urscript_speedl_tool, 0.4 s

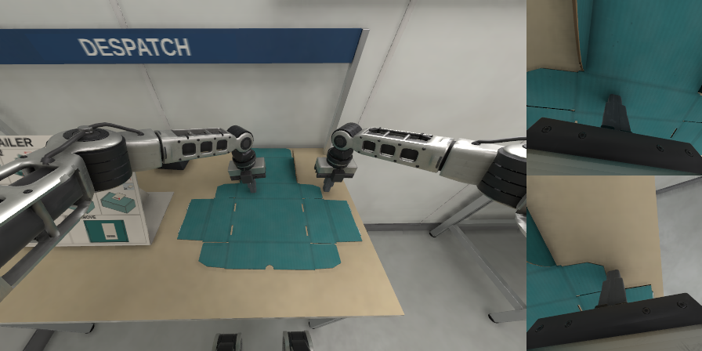R 222 469 399, 0 100 0, 100 0 -2, 0. L -36 476 400, 14 99 0, 99 -14 -1, 0. Base. Head -1 46. Camera 1311, 0 71 70, 100 0 0

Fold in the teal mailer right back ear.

speedl(in_tool([-0.001, -0.025, 0.023, -0.03, 0.00, 0.00]), a=5) # right
rq_move(255) # right
speedl(in_tool([0.000, 0.000, 0.000, 0.00, 0.00, 0.00]), a=5) # left
rq_move(255) # left
set_base([0.000, 0.000, 0.000])
set_head([0.00, 0.00])
